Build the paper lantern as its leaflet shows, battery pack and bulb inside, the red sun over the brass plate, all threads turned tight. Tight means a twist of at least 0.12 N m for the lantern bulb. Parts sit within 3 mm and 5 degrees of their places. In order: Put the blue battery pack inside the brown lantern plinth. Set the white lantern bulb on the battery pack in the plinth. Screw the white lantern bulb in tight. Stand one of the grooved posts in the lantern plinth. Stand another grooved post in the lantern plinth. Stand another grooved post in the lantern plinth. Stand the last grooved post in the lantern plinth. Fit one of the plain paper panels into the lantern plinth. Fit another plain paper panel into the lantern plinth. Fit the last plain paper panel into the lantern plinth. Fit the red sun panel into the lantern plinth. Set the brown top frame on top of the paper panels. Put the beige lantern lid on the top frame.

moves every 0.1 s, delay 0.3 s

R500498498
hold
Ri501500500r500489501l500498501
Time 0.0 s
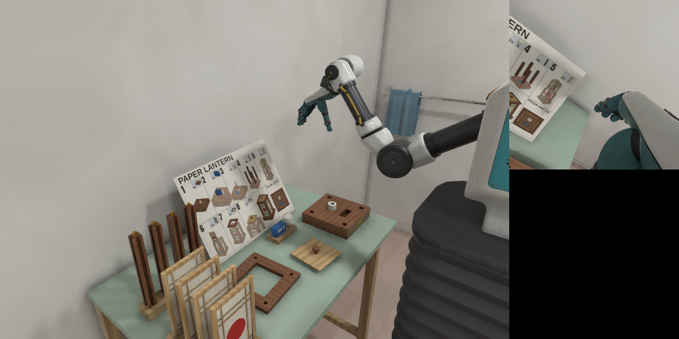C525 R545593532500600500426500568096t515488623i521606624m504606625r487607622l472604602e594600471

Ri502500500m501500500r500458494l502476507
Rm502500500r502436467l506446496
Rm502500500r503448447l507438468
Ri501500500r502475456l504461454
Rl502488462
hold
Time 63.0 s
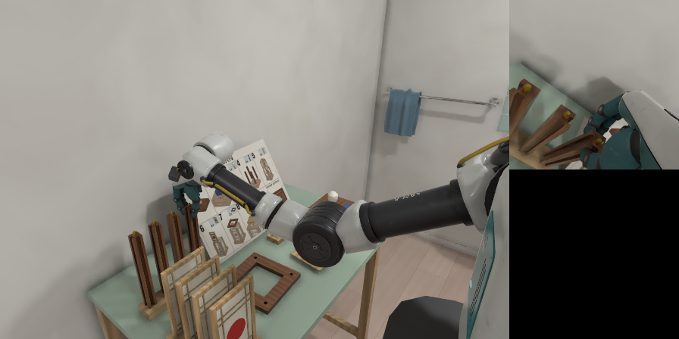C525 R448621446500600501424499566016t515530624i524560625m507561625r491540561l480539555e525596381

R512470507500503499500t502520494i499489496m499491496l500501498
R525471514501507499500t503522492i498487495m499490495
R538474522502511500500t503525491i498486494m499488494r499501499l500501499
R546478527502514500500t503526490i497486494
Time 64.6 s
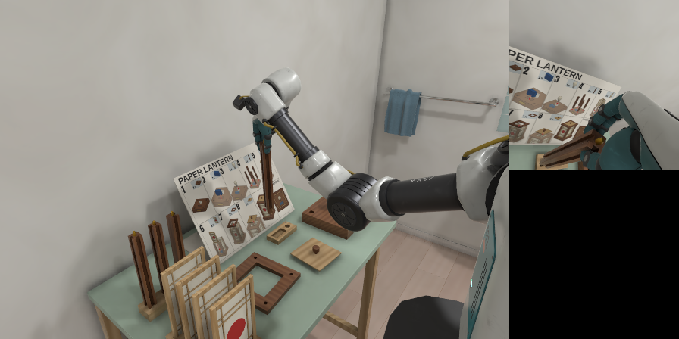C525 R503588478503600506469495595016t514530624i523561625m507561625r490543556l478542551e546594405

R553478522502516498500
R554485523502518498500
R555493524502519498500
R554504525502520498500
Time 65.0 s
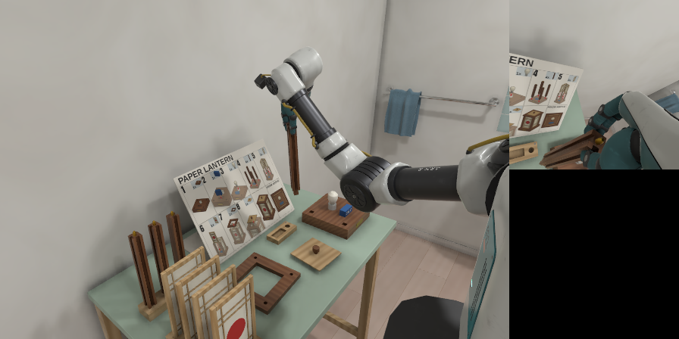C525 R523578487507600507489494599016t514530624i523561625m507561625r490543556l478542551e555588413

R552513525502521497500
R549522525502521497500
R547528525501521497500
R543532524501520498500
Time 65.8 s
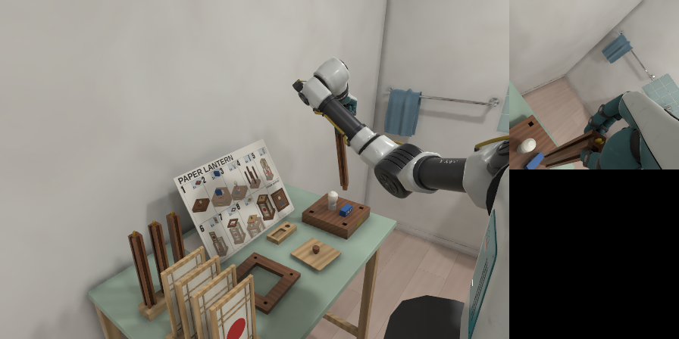C525 R562589507516599504541490591016t514530624i523561625m507561625r490543556l478542551e576585421

R522531513501512498500
R514523508501508499500
R508515504501504499500
R503507500
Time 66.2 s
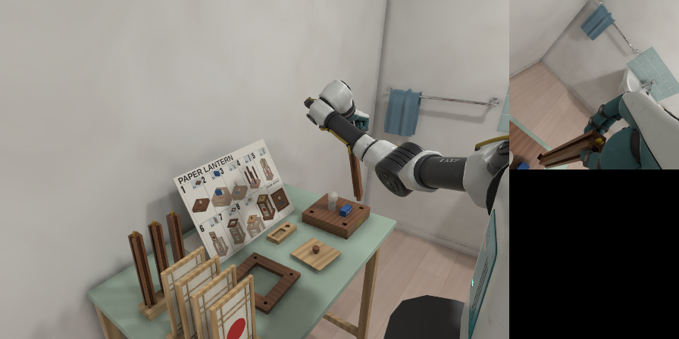C525 R575605515519598500560488579016t514530624i523561625m507561625r490543556l478542551e576584421

hold
hold
hold
hold
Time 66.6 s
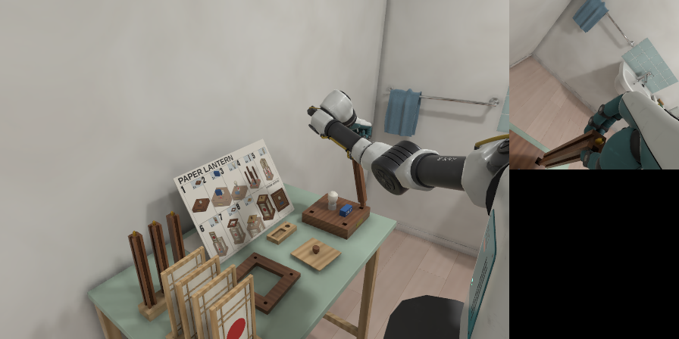C525 R578611517521598500564487576016t514530624i523561625m507561625r490543556l478542551e574583421

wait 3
R500498498
R500500499
R499502500
R499503500
R500503499
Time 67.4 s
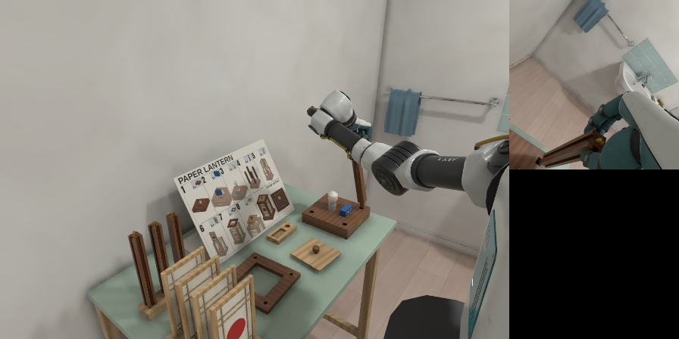C525 R578611517520598500564487576016t514530624i523561625m507561625r490543556l478542551e574583421

R501502498
R500501497
R499499497
R497498497
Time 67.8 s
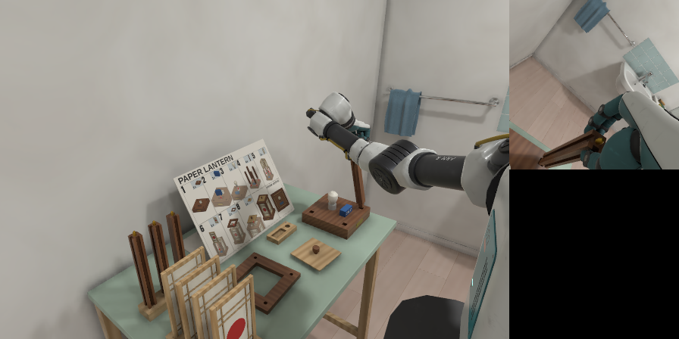C525 R577613518520598500564487576016t514530624i523561625m507561625r490543556l478542551e572583421

R496497497
R495498497
R496499497
R498500498
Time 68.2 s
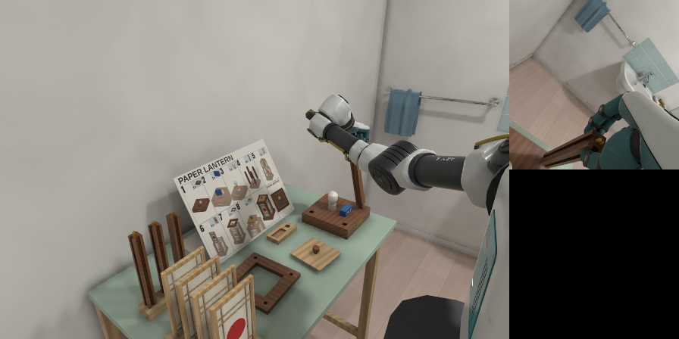C525 R577614518521598500564487576016t514530624i523561625m507561625r490543556l478542551e572583421

R501500498500501501500
R505499497500501502500
R507498496501500503500
R508497496
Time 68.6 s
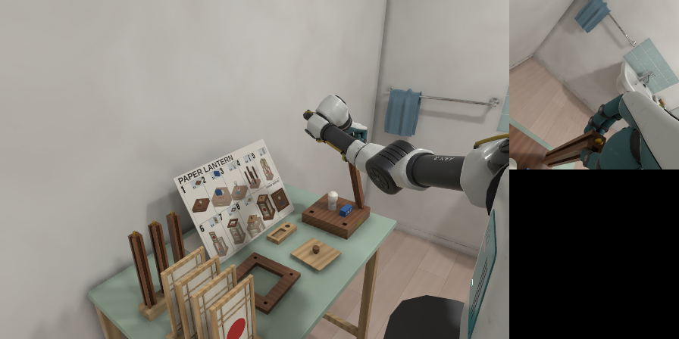C525 R575614518521598500564486576016t514530624i523560625m507561624r490543556l478542551e571583421

R508497497500500503500
R507497497500500503500
R507498497500500503500
R507497496501500503500
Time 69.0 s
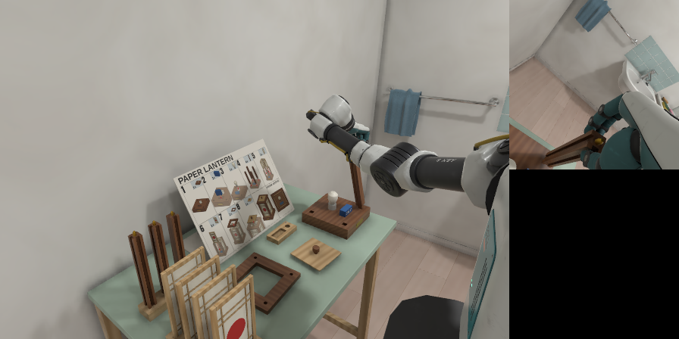C525 R577615518518598501564488576016t514530624i523560625m507560624r490543556l478542551e574584421

R508497497500500503500
R508497497500500503500
R508498498500500503500
R507498498500500503500
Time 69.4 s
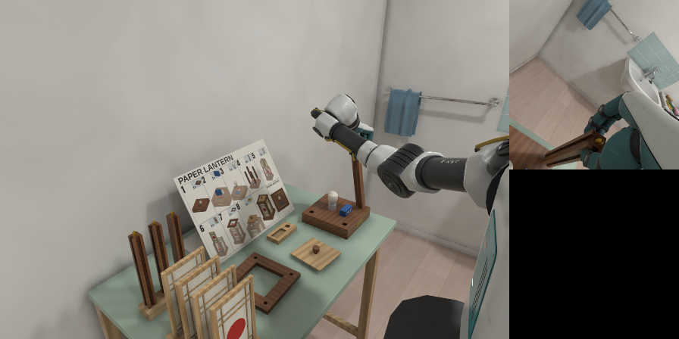C525 R579615518514599501565490576016t514530624i523560625m507561624r490543556l478542551e578585421

R507498498500500503500
R507498498500500503500
R507498498500500503500
R507499498500500503500
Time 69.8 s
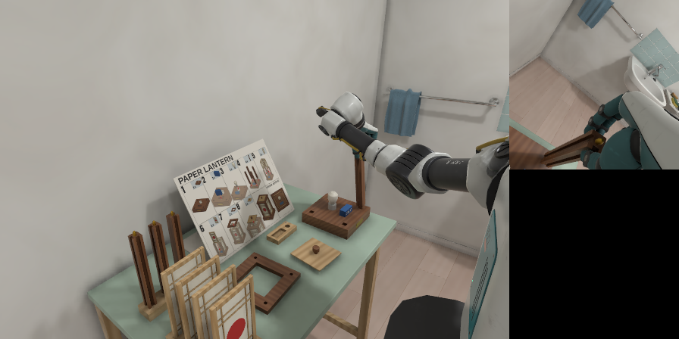C525 R582615518510599501565492576016t514530624i523560625m507561624r490543556l478542551e583586421

R508498498500500503500
R508500498500500503500
R507499498500500503500
R507499498500500503500
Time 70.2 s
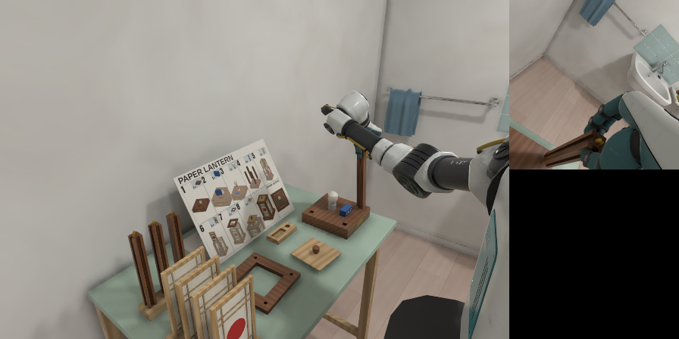C525 R584615518506600501565495576016t514530624i523560625m507561624r490543556l478542551e587586421

R506500498
R506501498500500502500
R504502498499500502500
R503502498
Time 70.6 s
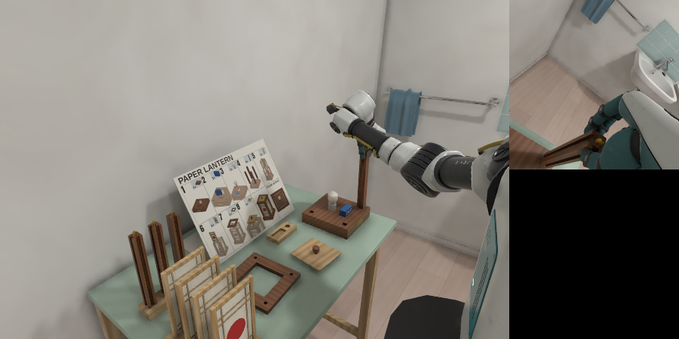C525 R587616518502600501565498576016t514530624i523560625m507561624r490543556l478542551e591585421

R501503498500500501500
R500503498
R500502498
R500504497
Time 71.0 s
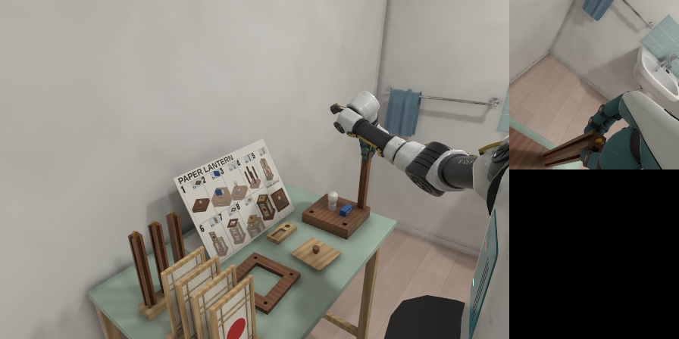C525 R588617518500600500565500576016t514530624i523560625m507561624r490543556l478542551e593585421

R500505497
R500498498
hold
hold
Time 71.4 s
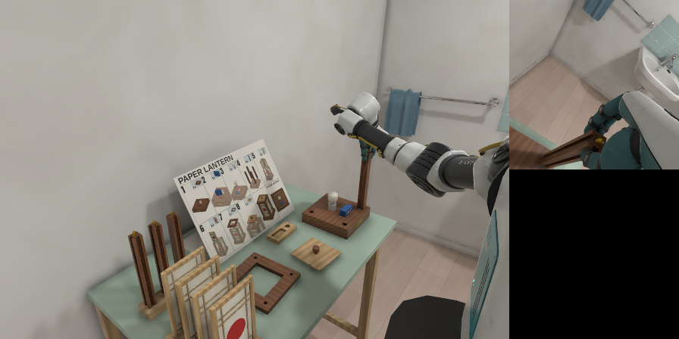C525 R588618518500600501565500576015t514530624i523560625m507561624r490543556l478542551e594585421

hold
hold
hold
Rt503523492i499488496m499490496l500500501
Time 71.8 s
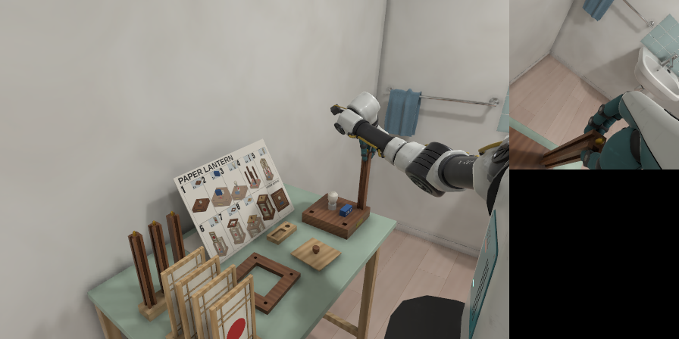C525 R588618518500600500565500576015t514530624i523560625m507560624r490543556l478542551e593585421

R500499497t502512496i500497498m499498498r500500503
Rt501497500i501508500m500508500r500498508l501498504
Rt500491501i500512500m500512501r500498506l501498507
R500498498t500489501i500511500m500511501
Rt500491501m500507501r500500502l500499504
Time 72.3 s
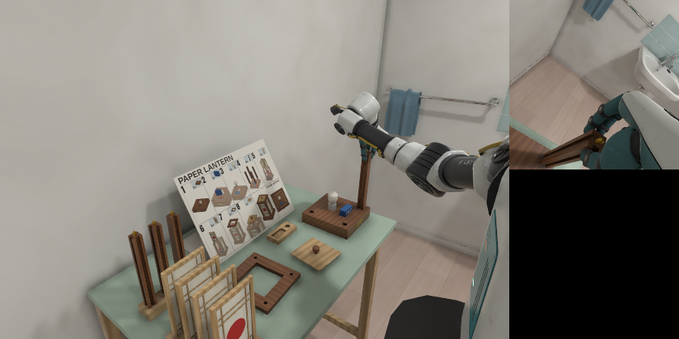C525 R588618518500600500565500576017t515530623i524562625m506562624r490543557l478542552e594585421

Rt500497500i500502500m500502500r500500502l500500502
Rr500500502
Rm500499500r500500502
Ri500499500
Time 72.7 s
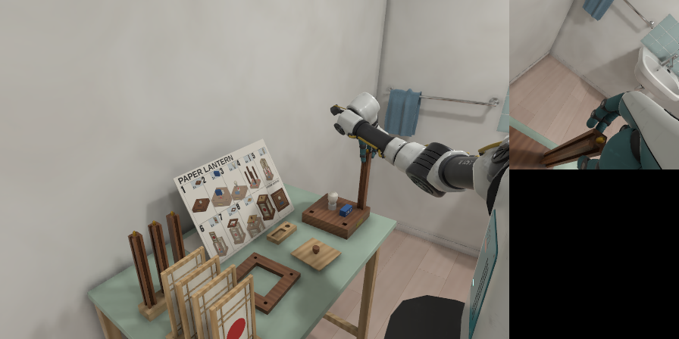C525 R588618518500600500565500576039t515520624i524574625m506574625r490541563l479539558e594585421

hold
hold
R500497498
R500494498
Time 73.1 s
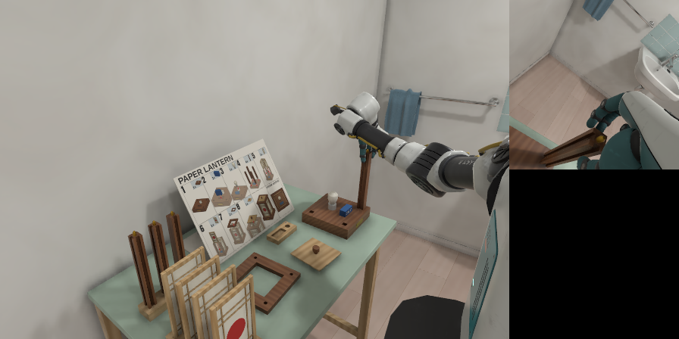C525 R588618518500600500565500576038t515520624i524573625m506573625r490541565l479540559e594585421

R500488497
R501481497
R499474497
R497466496500499500500
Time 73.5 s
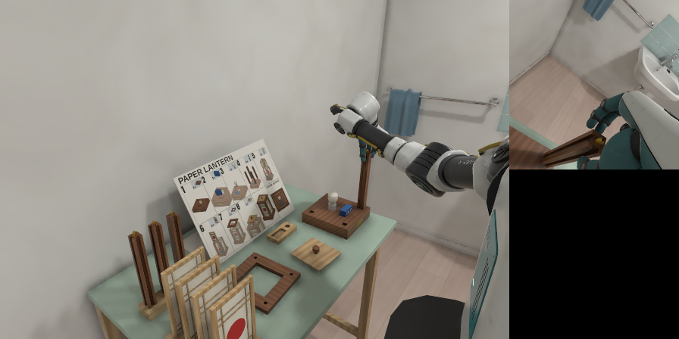C525 R588617518500600500565500576038t515520624i524573625m506573625r490541566l479540559e594585421

R486465490500496500500
R470471481500491500500
R456482473500486500500
R450489469500484500500
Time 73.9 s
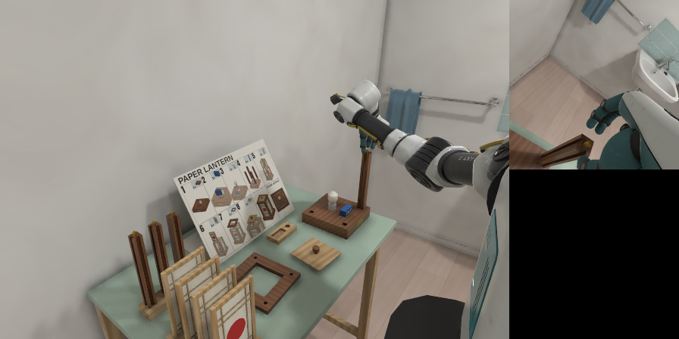C525 R587607517500600500565500576038t515520624i524573625m506573625r490541566l479540559e593582422

R448493469500484500500
R447496469499484500500
R447497470499484500500
R447498469499484500500
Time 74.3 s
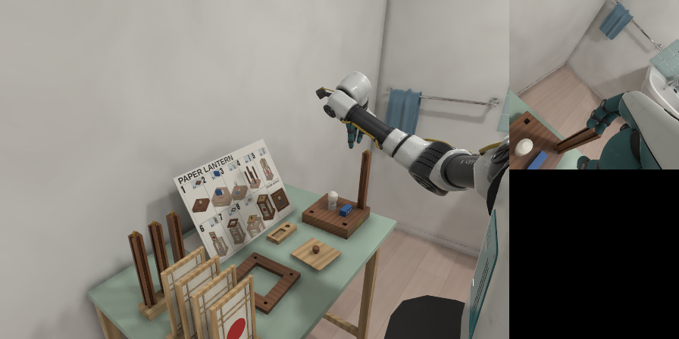C525 R571601508500600501550499586038t515520624i524573625m506573625r490541566l479540559e595585421

R448498469500484500500
R448498469500484501500
R447498470500484501500
R448498470500484500500
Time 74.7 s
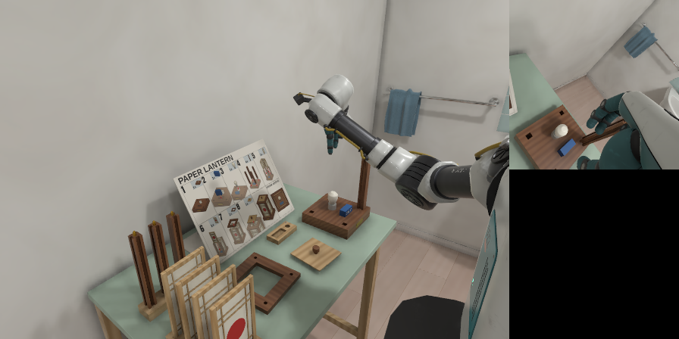C525 R550600497500600500531500595038t515520624i524573625m506573625r490541566l479540559e588591418

R448499470500484500500
R447499469499484500500
R447499469499484500500
R448499469500484500500
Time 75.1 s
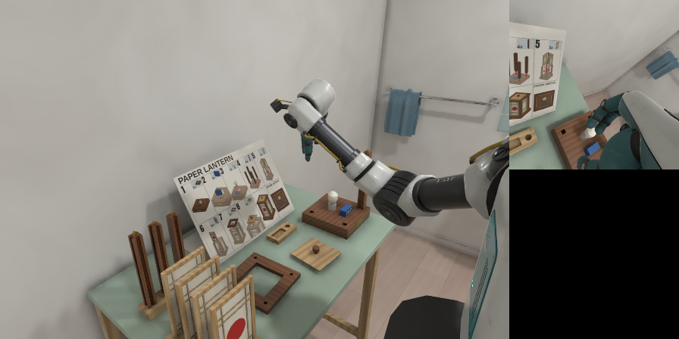C525 R530600486500600501510499600038t515520624i524573625m506573625r490541566l479540559e574598413

R449499470500484500500
R449500470500484501500
R448500469500484501500
R449501469500485500500
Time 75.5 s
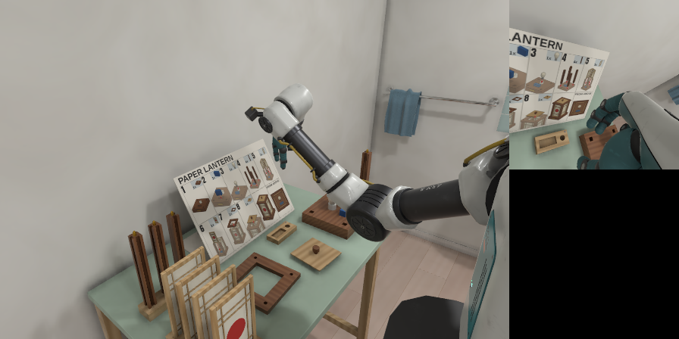C525 R510600474500600500488500599038t515520624i524573625m506573625r490541566l479540559e557601405

R448500469500484500500
R448501469500484500500
R448502470500484501500
R449502470500485501500
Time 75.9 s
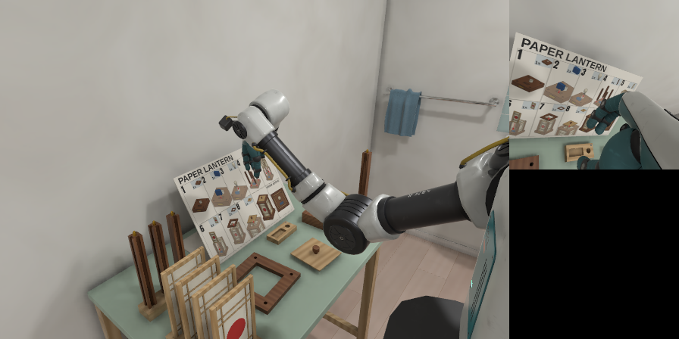C525 R489601463500600500468500595038t515520624i524573625m506573625r490541566l479540559e543602396

R449502470500484501500
R448502469501484500500
R450504470501484500500
R451505471500485501500
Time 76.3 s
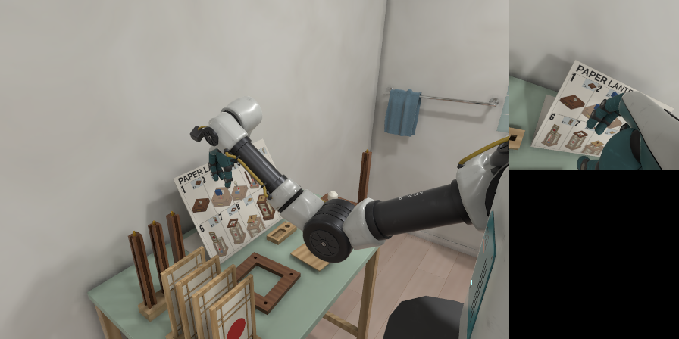C525 R469602452500600500448500586038t515520624i524573625m506573625r490541566l479540559e531598386

R456506473500486501500
R464506478500489501500
R474507483500492500500
R484506489500495501500
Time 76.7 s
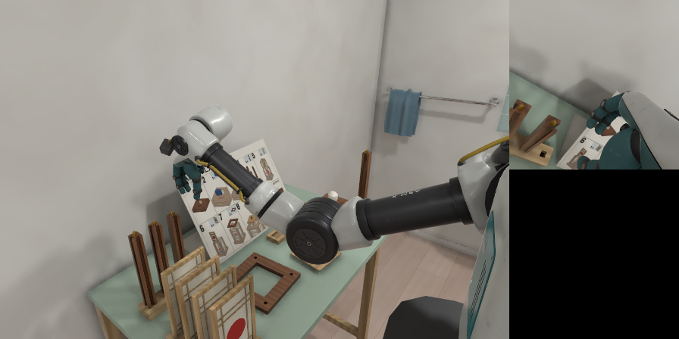C525 R449605441500600500432501573038t515520624i524573625m506573625r490541566l479540559e522592379

R492505494
hold
R500499498
hold
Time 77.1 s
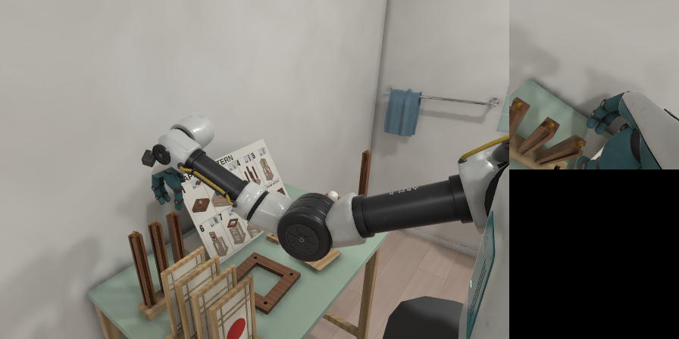C525 R440608436500600500425500566038t515520624i524573625m506573625r490541566l479540559e517588376

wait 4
R501498499
hold
hold
hold
R501501499
R501504500
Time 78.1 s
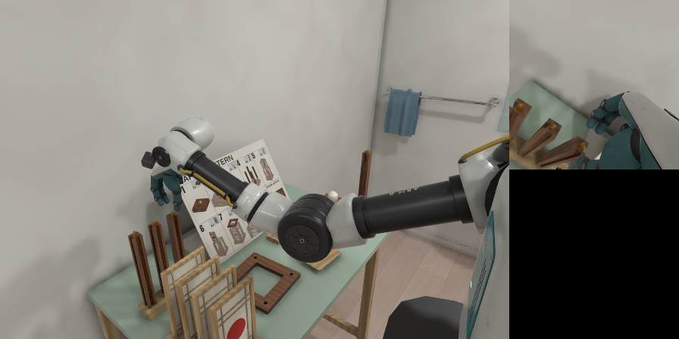C525 R439608435500600500424500566038t515520624i524573625m506573625r490541566l479540559e517588375

R501509500
R501512500501499499500
R501516499
R501518499
R500518498
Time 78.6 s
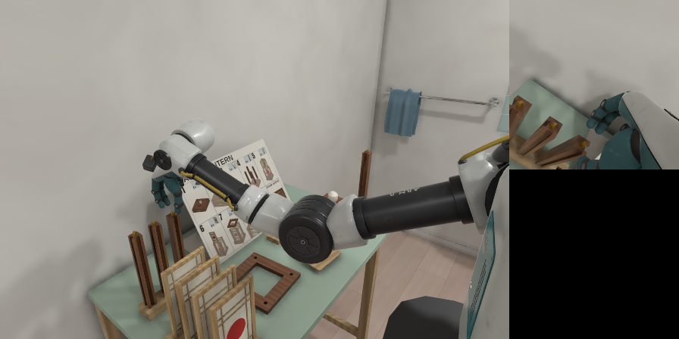C525 R439611436500600500424500565038t515520624i524573625m506573625r490541566l479540559e518589375

R500516499t500505500i500496500m500495500
R500511498
R501506499i500496500m500495500
R501502498t500504500i500496500m500495500
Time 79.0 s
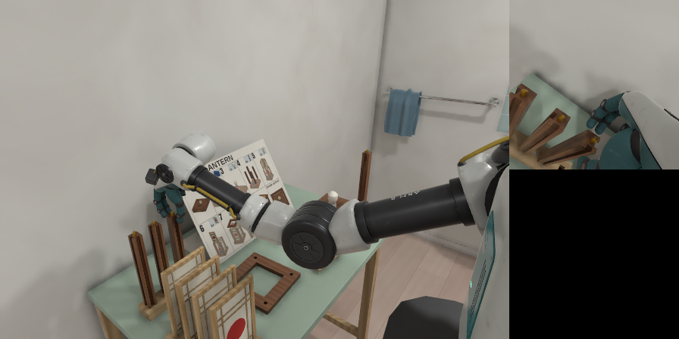C525 R439618436501600500424500565037t515521624i524573625m506573625r490541566l479540559e519592375

Rt500504500i500496500m500495500
Rt500504500i500496500m500495500
Rt500504500i500496500m500495500
Rt500499500i500496500m500499500
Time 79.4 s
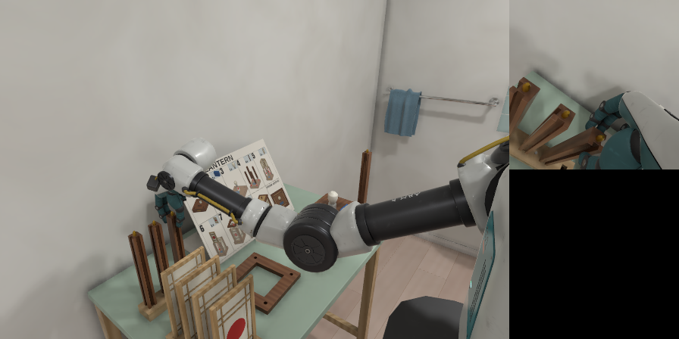C525 R440621436501600500424500565026t515526624i524567625m506566625r490541566l479540559e520593375

Ri500496500
Rt500502499i500501500m500498499
Rt501514497i499497499m500493498r500500499l500500499
Rt502525492i498492497m500488495r500500497l500500497
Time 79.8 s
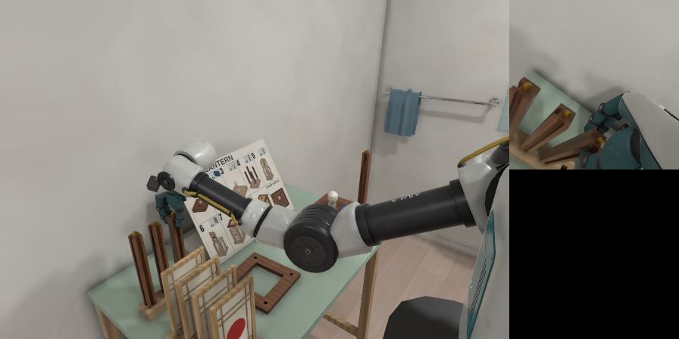C525 R439621436501600500424500565021t515527625i524563625m506563626r490541566l479540559e520593374

Rt503529489i498487495m499486493l501500497
Rt502527490m499485493r500500497
R500496499i499487495r500500497l501501498
R500492499t502523492i499489497m500487495l500500498
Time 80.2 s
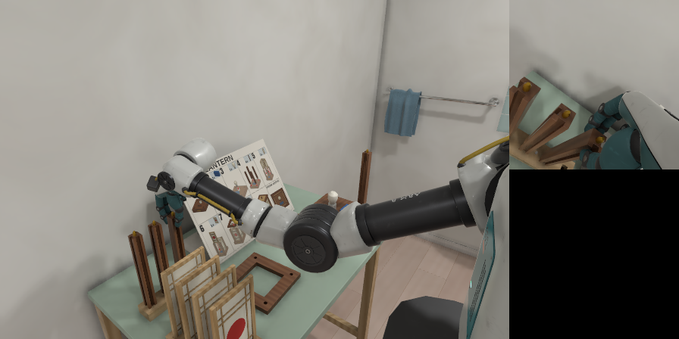C525 R439621436501600500424500565017t516531624i523563625m507562626r490541564l478540557e520593374

R500487499t501519494i499492498m500490496r500500497l500500498
R501481498r500500497l500500498
R506476501l500501498
R516473506t502522493i498490497m499488495r500501497l500501498
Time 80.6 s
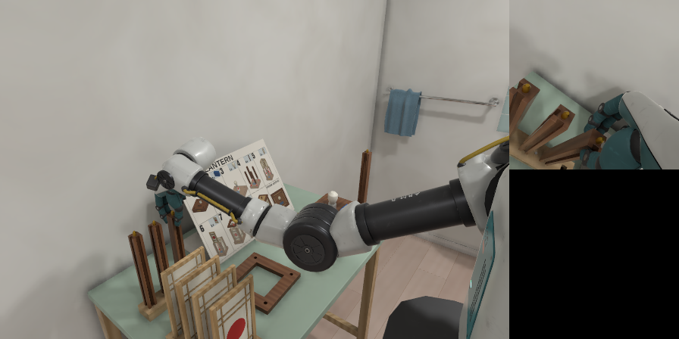C525 R439620436501600500424500565016t516531624i524562625m507562625r490541561l479540555e520593375

R530477515501500500500t502525491i498489496m499487494l500501498
R543485522502500500500t502527489i498488495m499486493
R552492527502500500500r499501499l500501499
R555496529502500500500
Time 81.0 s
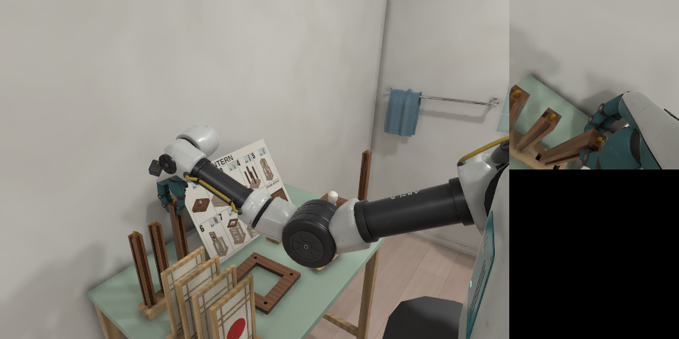C525 R443612438500600501424500565016t516531624i523562625m507562626r490541557l479541552e520592376

R555498530502500500500r499502499
R553499529502500500500
R553499530503500500500
R553498532503500500500
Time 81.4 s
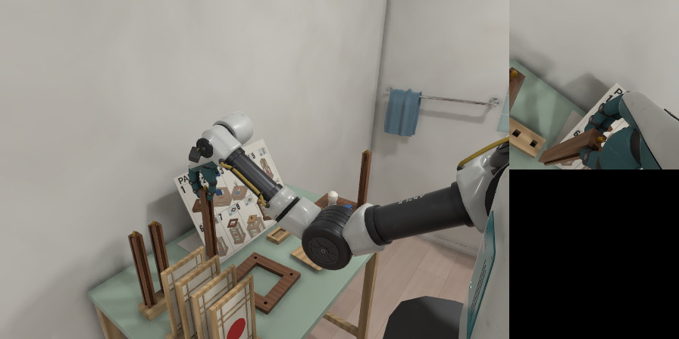C525 R463610449500600504424497565016t516531624i523562625m507562625r490542556l478542551e530600383

R553498534503500500500
R552497535503500500500
R551496536503501500500
R550495535503501500500
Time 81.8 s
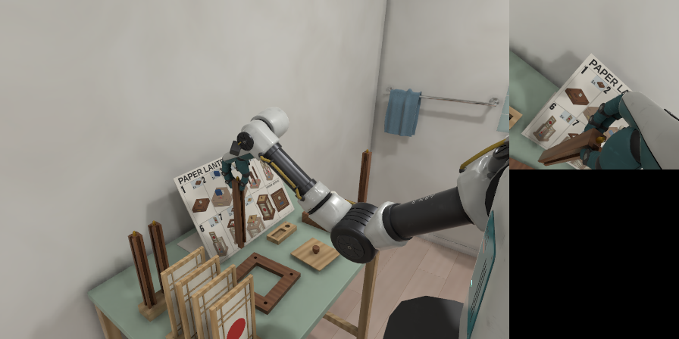C525 R483610462500600507424495565015t516532624i523562625m507562625r490543556l478542551e546606394

R550494535503500500500
R551495535504500500500
R551495535503500500500
R551496535503500500500
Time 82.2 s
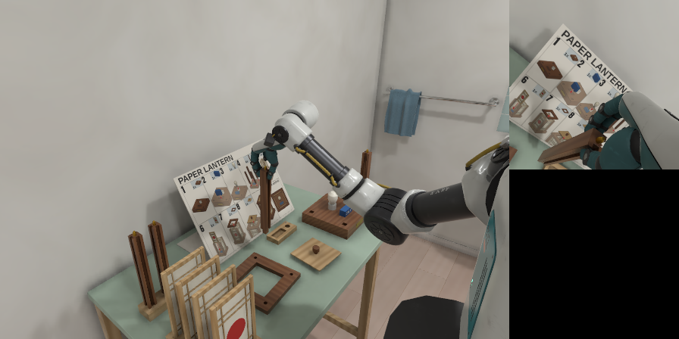C525 R503609476500599511424492565015t516532624i523562625m508562625r490543556l478542551e567605406

R551496535503500500500
R551497533503500500500
R546499529503500500500
R539501525503500500500
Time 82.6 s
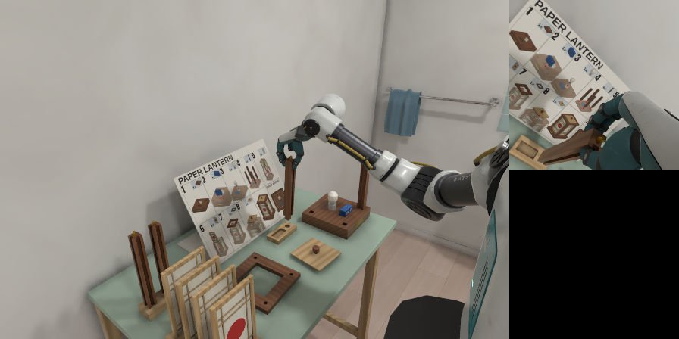C525 R522608490500599515424490564015t516532624i523562625m508562625r490543556l478542551e590597415

R528503518
R518504511
R508504504
R503502500501500500500
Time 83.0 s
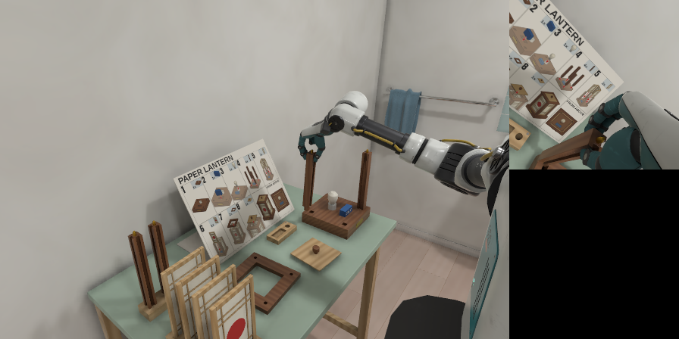C525 R539609502500598519424488564015t516532624i523562625m508562625r490543556l478542551e608584418

hold
hold
hold
hold
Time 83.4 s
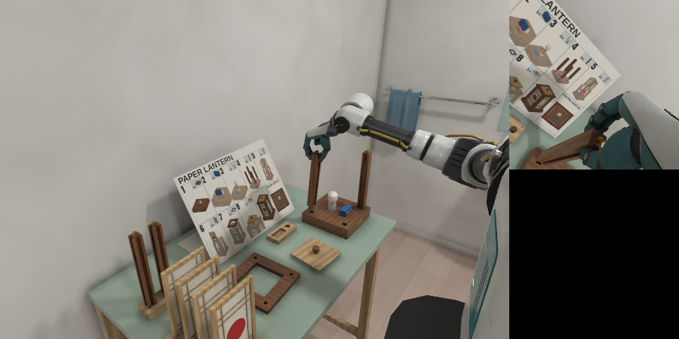C525 R543611504500598520424487564015t516532624i523562625m508562625r490543556l478542551e612581419

hold
hold
R499498498
hold
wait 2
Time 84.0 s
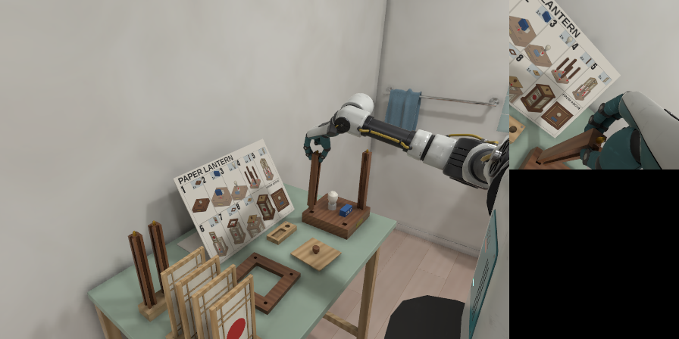C525 R543611504500598520424487564015t516532624i523562625m508562625r490543556l478542551e612581419

R500499499
R501500500
R502502501
R502503501
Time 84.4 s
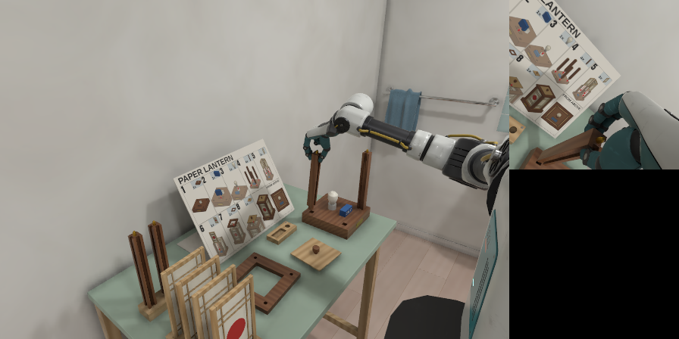C525 R542611504500598520424487564015t516532624i523562625m508562625r490543556l478542551e612581419

R502503501
R501503500
R501502500
R500502498
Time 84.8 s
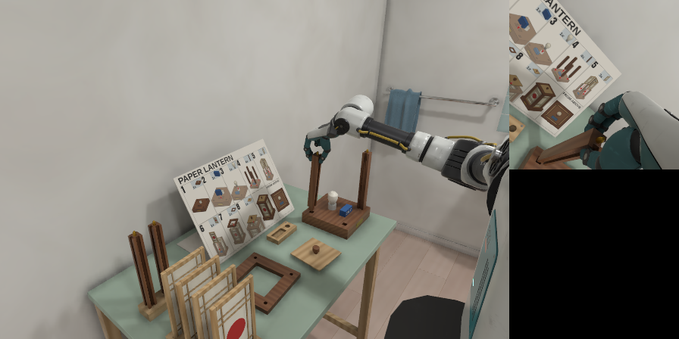C525 R543612505500598520424487564015t516532624i523562625m508562625r490543556l478542551e611582418

R500500497
R500499494
R501498493
R501498493
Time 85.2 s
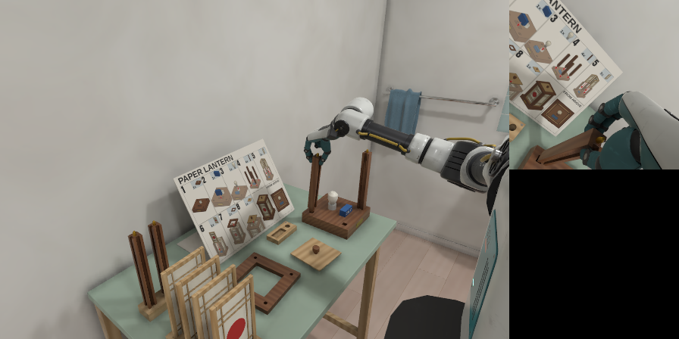C525 R543614505500598520424487564015t516532624i523562625m508562625r490543556l478542551e611583418

R500499493
R500500495
R500500497
R500499502499501500500
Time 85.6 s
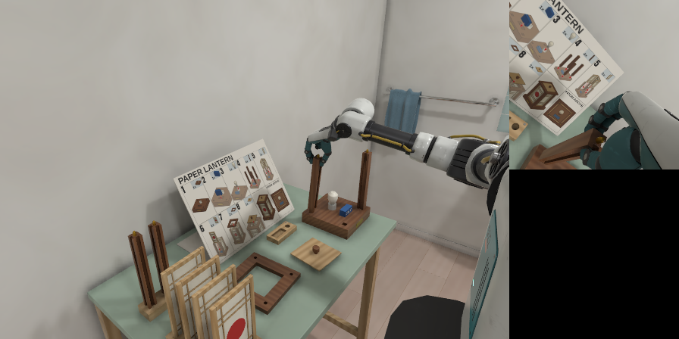C525 R543614503500598520424487564015t516531624i523562625m507562625r490543556l478542551e614581418

R499499504498500500500
R498498505497500499500
R498498505497500499500
R498498505498500499500
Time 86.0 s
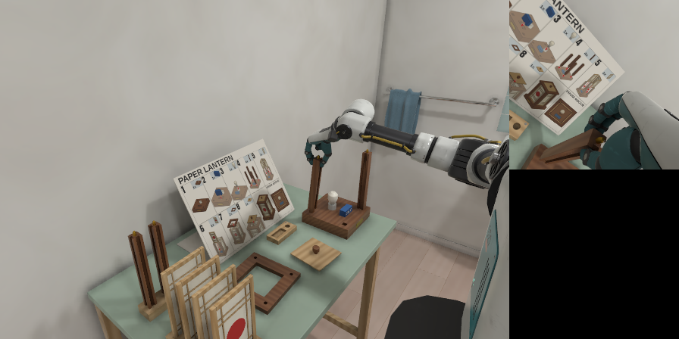C525 R544615503500598519424487564015t516531624i523562625m507562625r490543556l478542551e614581418

R498498505498500499500
R499498505498500499500
R500498505497500499500
R500499505497500499500
